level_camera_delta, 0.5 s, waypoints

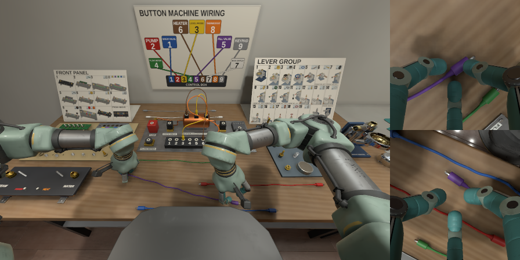R 128 481 202, 28 96 -5, -94 29 17, 24, tips 0 -20 146, 18 10 147, -17 10 147. L -292 528 305, -29 95 6, -93 -30 21, 23, tips 0 19 145, 17 -10 147, -17 -10 146. Base. Head 0 42. Camera 548, 0 68 74, 100 0 0

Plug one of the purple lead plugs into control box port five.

R500500501500500500501t500499501i500500500m500500500 L491505502500500499495t500501502i496502500m503503500 B500500500
